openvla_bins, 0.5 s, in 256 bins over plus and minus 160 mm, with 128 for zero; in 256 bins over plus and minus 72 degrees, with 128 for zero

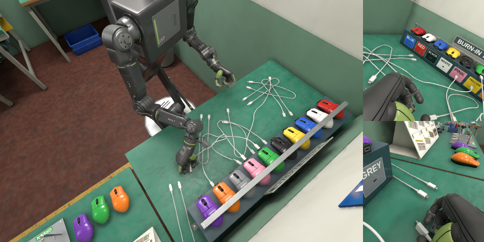R 44 236 848, 34 76 55, -81 53 -24, 9, tips 18 30 106, 18 65 107, 6 43 73, -10 40 65, -22 39 59. L 234 -175 950, -4 100 -1, -100 -4 8, 10, tips 17 -29 106, 17 -65 108, 6 -43 74, -10 -40 66, -21 -39 59. Base. Camera 855, -5 -48 -87

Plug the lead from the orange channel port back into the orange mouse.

128 122 116 128 128 128 24 128 128 128 128 128 128 128 128 128 128 128 128 128 128 128 128 128 128 128 128 128 26 128 128 128 128 128 128 128 128 128 128 128 128 128 128 128 128 128 128
